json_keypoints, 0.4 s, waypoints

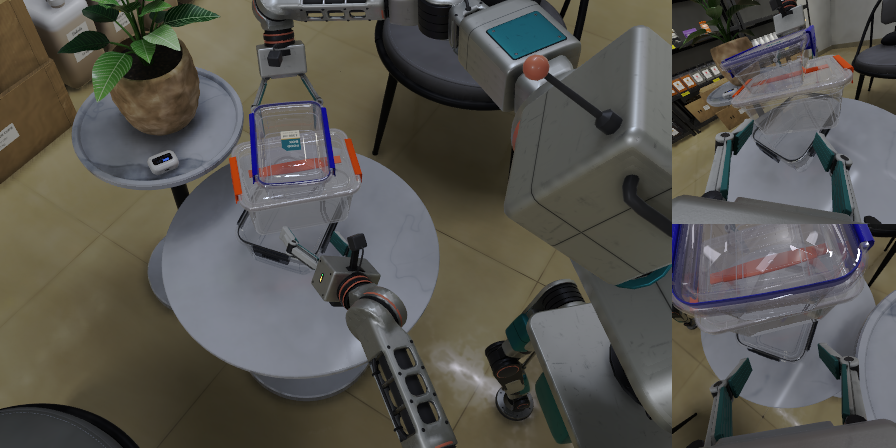R 615 -643 188, 1 49 -87, 100 -2 1, 110. L 616 -348 186, 26 -90 -34, -88 -7 -47, 100. Camera 708 364 1214, -11 -58 -81, -98 19 0
{"right": {"points": [613.2, -701.8, 292.9, 549.7, -641.6, 188.1, 679.6, -643.6, 188.8]}, "left": {"points": [585.4, -239.9, 227.1, 563.7, -352.5, 157.5, 668.9, -344.1, 214.4]}}

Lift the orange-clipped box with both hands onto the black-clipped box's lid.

{"right": {"points": [595.9, -719.2, 311.4, 533.5, -671.6, 199.8, 663.3, -675.2, 201.2]}, "left": {"points": [576.4, -196.4, 249.7, 553.8, -309.0, 180.6, 659.3, -301.0, 236.8]}}
